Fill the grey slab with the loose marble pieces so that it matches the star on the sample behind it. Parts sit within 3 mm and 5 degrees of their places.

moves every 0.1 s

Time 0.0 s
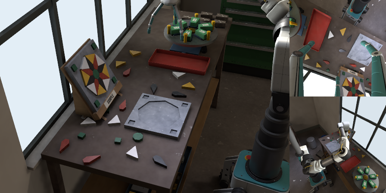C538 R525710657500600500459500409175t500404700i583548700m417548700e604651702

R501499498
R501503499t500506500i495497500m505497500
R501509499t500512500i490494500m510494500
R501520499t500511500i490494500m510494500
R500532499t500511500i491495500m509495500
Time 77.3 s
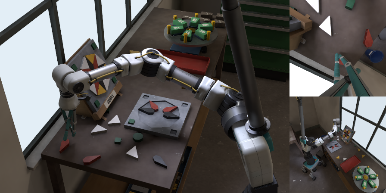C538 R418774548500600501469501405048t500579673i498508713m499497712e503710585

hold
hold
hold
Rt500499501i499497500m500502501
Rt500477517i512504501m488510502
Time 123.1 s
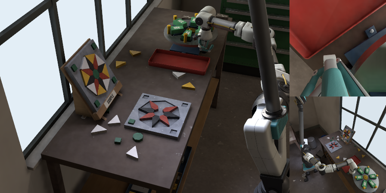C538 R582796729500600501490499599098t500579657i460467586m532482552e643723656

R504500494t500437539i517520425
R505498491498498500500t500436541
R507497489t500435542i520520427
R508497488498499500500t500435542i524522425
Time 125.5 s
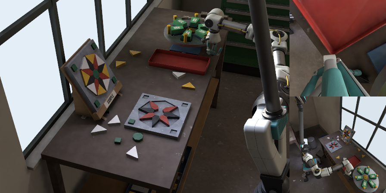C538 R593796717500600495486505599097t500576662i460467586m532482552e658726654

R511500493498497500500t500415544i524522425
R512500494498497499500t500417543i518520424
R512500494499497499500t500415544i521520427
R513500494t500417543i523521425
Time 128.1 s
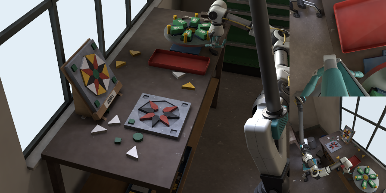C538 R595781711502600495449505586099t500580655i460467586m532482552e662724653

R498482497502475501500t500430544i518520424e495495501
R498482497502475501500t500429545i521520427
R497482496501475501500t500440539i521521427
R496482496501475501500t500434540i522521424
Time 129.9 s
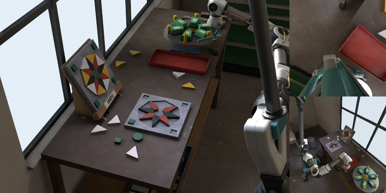C538 R591766710500600500403500524099t500579655i460467586m532482552e660720653

Rt500385553i475488493m529485522
Rt500348550i493495569m513491600
Rt500333538i565537614m439534648
Rt500337528i639586587m365582625
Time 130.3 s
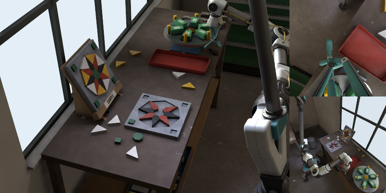C538 R591766710500600500403500524032t500510705i492477697m513469685e660720653

Rt500368507i617571534m376589553
Ri556542498m440552499
Rt500484494i510515497m487516494
R501498499t500495497i504512496m495509495
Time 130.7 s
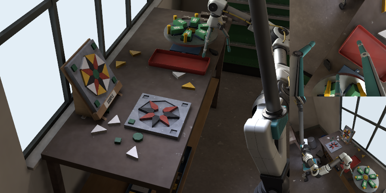C538 R591766710500600500403500524169t500405700i578538707m422545705e660720653

R505499504500498500500t500505498i499504495m500502495e497497500
R508499511500494500500t500513500i496500495m504497496e495495500
R512500517500483500500t500513500m505496498
R514500520500472500500t500514501i497499498m505496499
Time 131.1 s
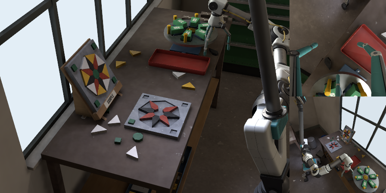C538 R593767713500600500401500515156t500418699i574541701m426544700e659719653

R514501521500464500500t500514501i495498499m507495500
R514501520500460500500t500514500i493497499m508495499
R513503519501458500500t500512500i493497499m508495500
R512504518501458500500t500512500i492496499m509495500
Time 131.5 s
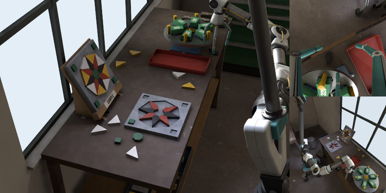C538 R597768720500600500404500472129t500436699i565537700m436537700e657720654

R512506517501458500500t500513500i491496499m510494500e491499502
R511507516500458500500t500513501i491495500m509494500e489497502
R510512514500458500500t500513500i490494500m510494500
R508516511500458500500t500512500i490494500m510494500
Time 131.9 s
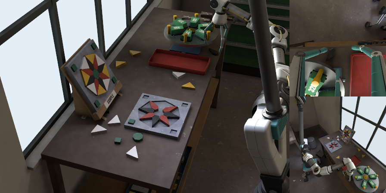C538 R601771726500600499426500433097t500454699i552530700m449529700e656719654

R505522509501461500500t500512500i490494500m510494500
R503524509501466500500t500512500i490494500m510494500
R501521512501477500500t500505500i490494500m510494500
R500516514t500504500i490494500m510494500
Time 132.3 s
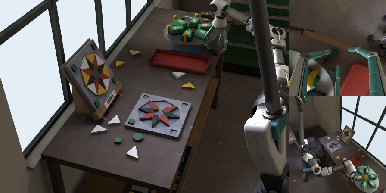C538 R601778730500600500453500412069t500466700i539522700m462521700e655722654

R499508511500495500500i489494500m511494500
Rt500501500i495498500m501500500
Rt500505499i495497499m505497499
Rt500501500i498499500m503498500
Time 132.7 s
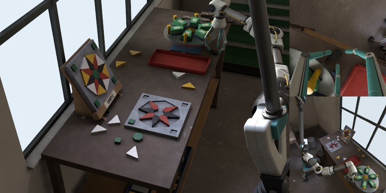C538 R601780732500600500455500411056t500469699i531518699m468518700e652722655

Rt500501500i498499500m502499500
R500499498t500498500i497499500m502499500
Rt500498500i498499500
hold
R500499498
R501501498
R501503498
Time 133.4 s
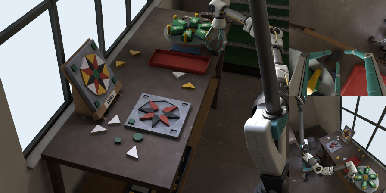C538 R601780732500600500455500411051t500468699i528516699m472516699e652722655

R501507498
R500509497
R500511497
R500510498
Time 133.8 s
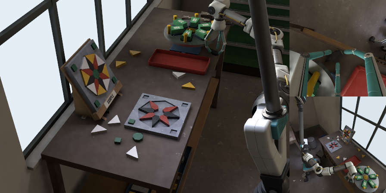C538 R601784732500600500455500411051t500468699i528516699m472516699e652723655

R501509498
R501506498
hold
hold
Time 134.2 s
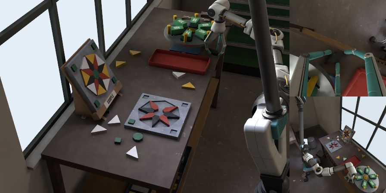C538 R601786732500600500455500411051t500468699i528516699m472516699e653724655

hold
Rt500504500i496498500m504498500
hold
Rt500505500i496497500m504498500
Rt500504500i496497500m504498500
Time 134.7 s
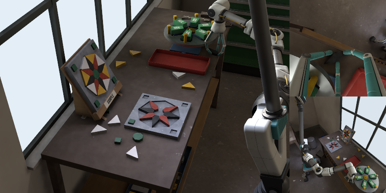C538 R601787732500600500455500411042t500473699i524514699m476514699e653724655

Rt500504500i496498500m504498500
Rt500504500i496498500m504498500
Rt500504500i496498500m504497500
Rt500499500i496498500m499500500
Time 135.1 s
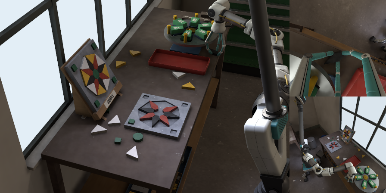C538 R601786732500600500455500411034t500477700i520512700m480512700e653724655

Rt500503499i496497499m505497499
Rt500508498i492495497m510494497
Rt500506499i496498499m507496498
Ri496498499
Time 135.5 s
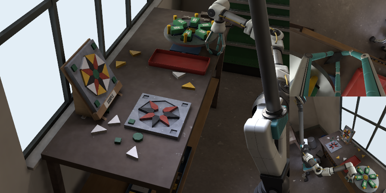C538 R601786732500600500455500411033t500477699i519511700m480512700e653724655

hold
Rt500504499i495497498
Rm506495498
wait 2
R503496493t500505499
R506492486i494497498
R510486478m507495497
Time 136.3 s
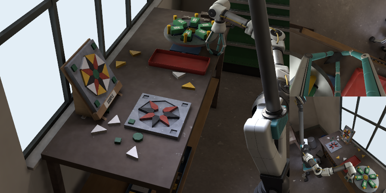C538 R602786730500600500455500411033t500477699i519511699m480512700e655724655

R512479473t500506498
R506475473m508495497
R497473473500501501500t500507498i493496498
R483477466500504500500m509494497e506496498
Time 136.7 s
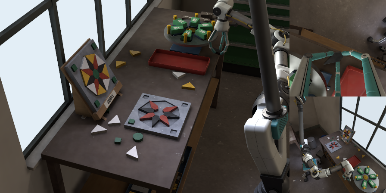C538 R603779722500600500455500411032t500477699i519511699m480512699e663726653

R472483457500507500500e504497499
R464489447500509500500e502497500
R460495442499511500500e500499501
R458497439499512500500e496498500
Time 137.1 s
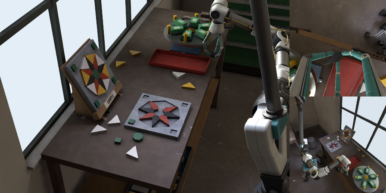C538 R592776707500600501446501416032t500477699i519511699m480512699e665725652

R457498438499512500500e493496501
R457497437499513501500e490494502
R457498437499513501500e486492501
R457499438499514501500e484490503
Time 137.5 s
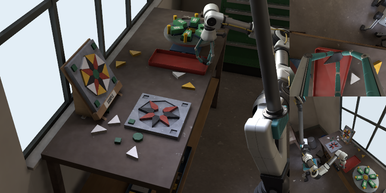C538 R579776687500600500435500424032t500477699i519511699m480512699e663723653

R456499438500514500500e480488503
R457498438500515500500e477486503
R457498438500515500500e473484503
R457498438499515501500e469484503
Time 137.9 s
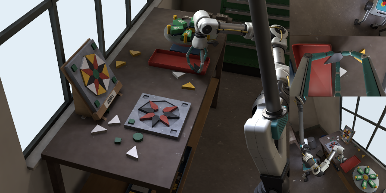C538 R565776668500600501424501435032t500477699i519511699m480512699e656719654

R457499438499515501500e467483502
R457498438499514501500e463482501
R457498438499514500500e459482500
R457498438499514500500e455481498
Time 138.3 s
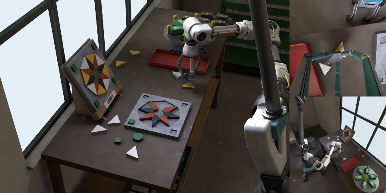C538 R551775649500600500415500448032t500477699i519511699m480512699e644713654

R457499438499515500500e453481496
R457499438500514501500e450480493
R457498438500514501500e449479490
R457498437500513501500e448479487
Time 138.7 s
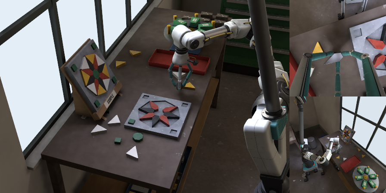C538 R538776630500600500408501462032t500477699i519511699m480512699e629705652

R457498438500513501500
R457499438499513501500
R458499440499512501500m508493497
R462500445499511500500e450488479
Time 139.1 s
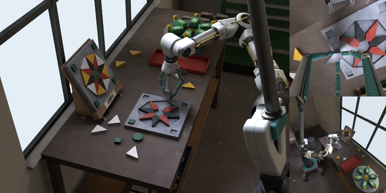C538 R524776611500600500403500475032t500477699i519511699m480512699e611699646

R467501452500509500500e456489479
R476504464500506500500
R483505475500504501500
R491505486
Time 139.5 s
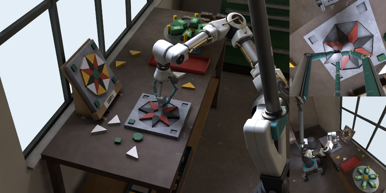C538 R516777600500600500402500482032t500477699i519511699m480512699e599696640

R496502493
hold
hold
hold
hold
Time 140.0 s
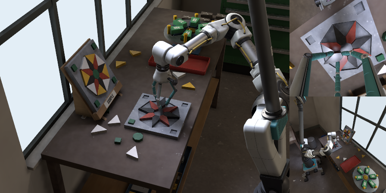C538 R516778599500600500402500482032t500477699i519511699m480512699e598696640

hold
R500499500
R500500500500499500500
R500501500
R501502499
R501503499
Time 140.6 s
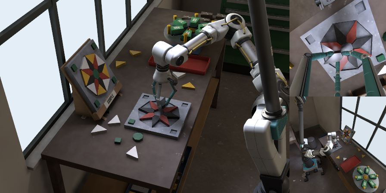C538 R516778599500600500402500482032t500477699i519511699m480512699e598697640

R501505498
R500507499
R500508499
R500508499i494496498m508494497
